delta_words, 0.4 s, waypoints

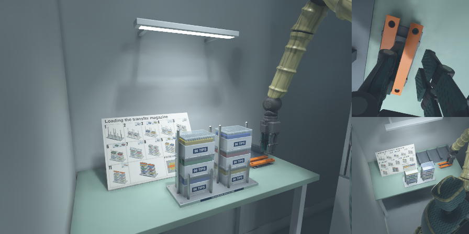R 472 340 935, 1 100 0, 40 0 -91, 29. Base. Camera 423, 0 18 98, 100 0 0

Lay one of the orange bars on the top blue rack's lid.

R left 28 down 54 near 10 tipaway 0 B500500500
